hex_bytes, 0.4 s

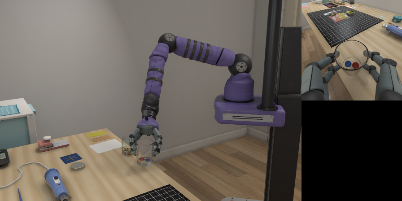R -37 468 1024, -11 55 -83, -99 -1 13, 58, tips 19 -37 146, 18 37 146, -18 35 146, -18 -36 146. Camera 1297, -1 25 97, 100 3 0

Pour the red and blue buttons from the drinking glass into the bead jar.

98095640F7D1576763A87800800800800800800800800800800800800
